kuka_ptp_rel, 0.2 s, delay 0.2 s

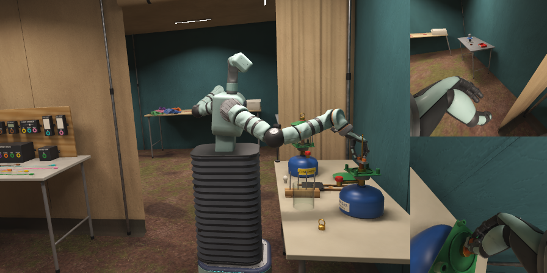R joints 50 51 -22 79 62 -92 48, 627 -391 247, -1 -21 -98, 100 -9 1, 10, tips 13 28 105, 18 50 106, 3 50 106. L joints -67 23 93 115 124 -86 74, -2 621 388, 65 -19 -74, -8 -98 19, 30, tips 13 -18 104, 18 -61 105, 3 -60 105. Torso joints 262. Base. Camera 244 -1858 638, -20 96 -18, 98 19 -7

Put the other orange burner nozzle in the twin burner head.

R: PTP_REL {A1 0.86, A2 -2.31, A3 -0.82, A4 0.72, A5 -0.35, A6 -1.51, A7 2.58}
R: GRIP(20.3)
R: SET_thumb({thumb_x -0.1, thumb_y -3.9, thumb_z -0.1})
R: SET_index({index_x 0.0, index_y 4.8, index_z -0.1})
R: SET_middle({middle_x 0.0, middle_y 5.3, middle_z 0.1})
L: GRIP(30.2)
